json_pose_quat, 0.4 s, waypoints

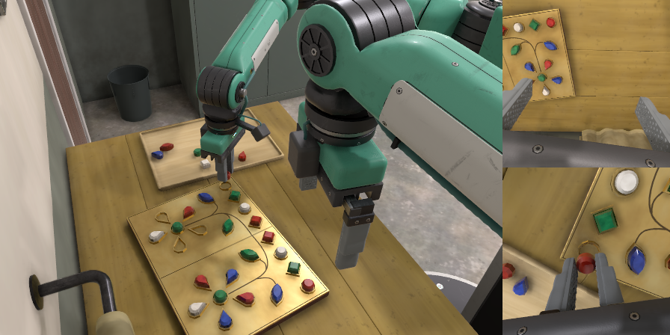R 592 -259 860, 0 -1 -100, 60 80 -1, 20. L 537 128 1114, 0 0 -100, 0 100 0, 110. Camera 692 427 1465, -17 -74 -65, -97 22 0
{"right": {"position": [0.592, -0.259, 0.860], "rotation": [0.000, -0.316, -0.949, 0.004], "gripper": 0.020}, "left": {"position": [0.537, 0.128, 1.114], "rotation": [0.001, 0.001, -1.000, -0.001], "gripper": 0.110}}

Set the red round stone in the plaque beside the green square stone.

{"right": {"position": [0.593, -0.256, 0.852], "rotation": [0.001, -0.321, -0.947, -0.001], "gripper": 0.018}, "left": {"position": [0.537, 0.128, 1.115]}}
